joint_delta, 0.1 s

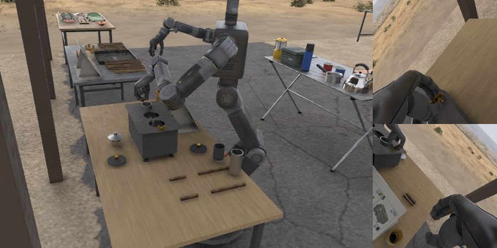R joints 42 68 -30 103 90 -72 -22, 449 -341 342, 0 0 -100, 71 71 0, 34, tips 15 22 124, 24 71 125, 6 72 125, -10 40 66, -21 39 60. L joints 45 28 -61 113 21 -105 73, 430 112 214, -10 5 -99, -96 -25 8, 9, tips 15 -35 124, 24 -59 125, 6 -58 124, -10 -43 56, -22 -42 51. Torso joints 381. Base. Camera 19 1679 883, 9 -89 -45, -99 -13 4

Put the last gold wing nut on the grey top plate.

R501499500500500499500499t500500500i500500500m500500500r500500500l500500500 L498503500501500503500491t501484495i498507498m500509496r500500500l501500500 B500500500
